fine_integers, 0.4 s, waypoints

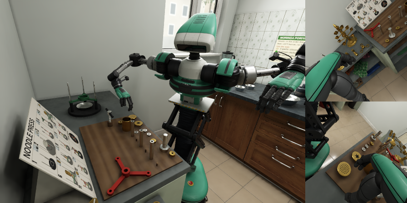R 320 -328 88, 1 1 -100, 12 99 2, 70, tips 15 4 125, 24 89 126, 6 89 126, -10 40 66, -21 39 59. L 322 411 321, 1 0 -100, -87 50 -1, 96, tips 15 12 123, 21 -106 124, 4 -106 125, -13 -107 122, -28 -104 102. Base. Camera 1003 339 539, -77 -51 -39, -57 82 5
32032,-32770,8809,1896,31316,235,6986,1494,446,12453,2359,8940,12554,600,8923,12573,-998,3995,6650,-2113,3938,5937,32187,41138,32127,-15709,27137,-65,9600,1507,1200,12308,2110,-10566,12423,398,-10620,12530,-1253,-10690,12154,-2814,-10438,10221,0,0,0

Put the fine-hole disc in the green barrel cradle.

30414,-28169,5200,-2795,31277,181,7001,1502,466,12452,2341,8967,12555,599,8918,12578,-1005,3998,6665,-2167,3937,5943,32189,41146,32131,-15710,27138,-69,9600,1506,1198,12309,2112,-10565,12424,395,-10618,12530,-1256,-10691,12154,-2815,-10437,10222,-2,2,2
